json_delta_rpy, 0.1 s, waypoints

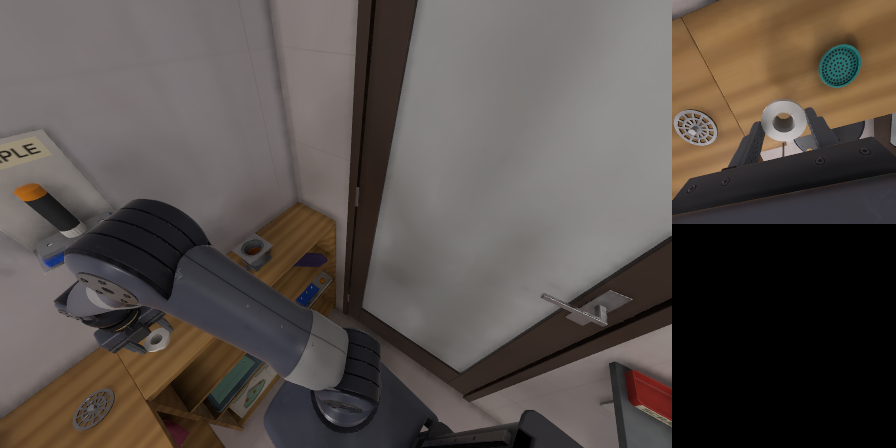R 487 280 72, 0 0 -100, 14 -99 0, 57. Base. Camera -1 97 700, 50 -51 -70, -71 -70 0

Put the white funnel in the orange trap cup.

{"arm": {"position": {"x": -3.9, "y": -68.3, "z": 17.2}, "rotation": {"roll": -0.4, "pitch": 0.2, "yaw": 0.1}, "grip": 0.45}, "base": {"forward": 0.7, "left": -0.5, "turn_left": 0.0}}
